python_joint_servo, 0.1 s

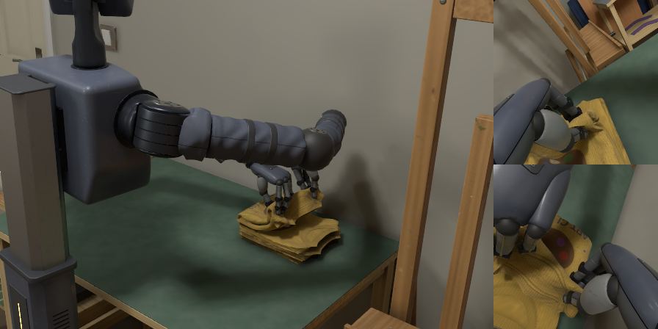R joints 76 34 -84 67 100 -73 -64, 601 -193 120, 2 -26 -97, -5 96 -26, 7, tips 15 30 125, 21 52 126, 3 51 127, -13 48 122, -27 49 109. L joints 61 7 -81 85 69 -41 -9, 462 -200 119, 2 -26 -97, -16 95 -26, 8, tips 14 -29 125, 21 -52 126, 5 -52 128, -12 -48 122, -28 -49 109. Torso joints 738. Base. Camera -672 -1185 858, 66 64 -38, 70 -71 3
right.servo_j([1.333, 0.590, -1.472, 1.161, 1.749, -1.279, -1.124])
right.gripper.move(0.007)
right.move_thumb(0.015, 0.030, 0.125)
right.move_index(0.021, 0.052, 0.126)
right.move_middle(0.003, 0.051, 0.127)
right.move_ring(-0.013, 0.048, 0.122)
right.move_little(-0.027, 0.049, 0.109)
left.servo_j([1.059, 0.125, -1.412, 1.485, 1.201, -0.711, -0.158])
left.gripper.move(0.008)
left.move_thumb(0.014, -0.029, 0.125)
left.move_index(0.021, -0.052, 0.126)
left.move_middle(0.005, -0.052, 0.128)
left.move_ring(-0.012, -0.048, 0.122)
left.move_little(-0.028, -0.049, 0.109)
torso.move(0.738)
base.move(0.000, 0.000, 0.000)

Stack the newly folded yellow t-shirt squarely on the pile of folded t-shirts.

right.servo_j([1.335, 0.588, -1.473, 1.160, 1.747, -1.280, -1.124])
right.gripper.move(0.000)
right.move_thumb(0.021, 0.079, 0.099)
right.move_index(0.018, 0.024, 0.111)
right.move_middle(0.005, 0.035, 0.118)
right.move_ring(-0.012, 0.048, 0.121)
right.move_little(-0.027, 0.050, 0.109)
left.servo_j([1.058, 0.116, -1.412, 1.478, 1.195, -0.709, -0.153])
left.gripper.move(0.000)
left.move_thumb(0.017, -0.051, 0.117)
left.move_index(0.021, -0.052, 0.125)
left.move_middle(0.004, -0.057, 0.126)
left.move_ring(-0.012, -0.056, 0.122)
left.move_little(-0.031, -0.063, 0.111)
